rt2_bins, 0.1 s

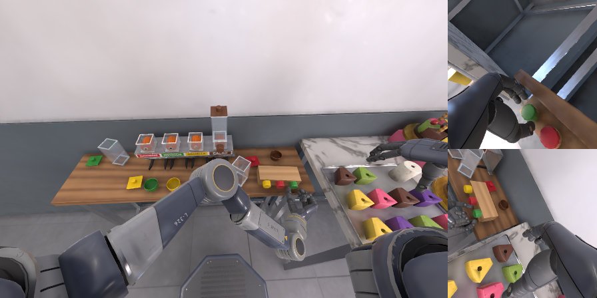R 320 -486 1053, 9 -15 -99, 87 50 0, 96, tips 15 -12 123, 21 106 124, 4 106 125, -13 107 122, -28 104 102. L 378 -306 831, 100 -5 -8, 8 94 34, 40, tips 15 -19 124, 24 -74 125, 6 -75 125, -10 -40 67, -21 -39 59. Base. Camera 110 -7 1418, 65 -3 -76, -4 -100 0

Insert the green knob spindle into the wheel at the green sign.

0 128 128 128 128 128 128 0 128 128 128 128 128 128 128 128 128 128 128 128 128 128 128 131 128 128 128 128 128 147 128 128 128 128 128 128 128 128 128 128 128 128 128 128 128 128 128 128
